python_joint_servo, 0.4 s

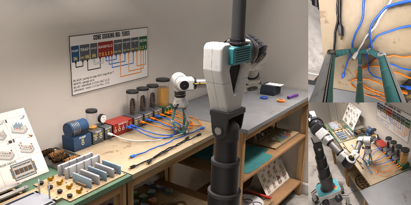R joints 33 53 -54 117 54 -95 65, 460 -293 862, -2 -8 -100, 98 -22 0, 7, tips 0 -16 200, 4 2 200, -8 6 201. Torso joints 477. Base. Camera -890 1451 1634, 64 -72 -26, -75 -66 0
arm.servo_j([0.572, 0.922, -0.950, 2.034, 0.939, -1.663, 1.139])
arm.gripper.move(0.007)
arm.move_thumb(0.000, -0.016, 0.200)
arm.move_index(0.004, 0.002, 0.200)
arm.move_middle(-0.008, 0.006, 0.201)
torso.move(0.477)
base.move(0.000, 0.000, 0.000)

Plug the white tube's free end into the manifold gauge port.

arm.servo_j([0.573, 0.923, -0.937, 2.098, 0.952, -1.724, 1.233])
arm.gripper.move(0.000)
arm.move_thumb(0.000, -0.015, 0.200)
arm.move_index(0.000, 0.000, 0.200)
arm.move_middle(0.001, 0.000, 0.199)
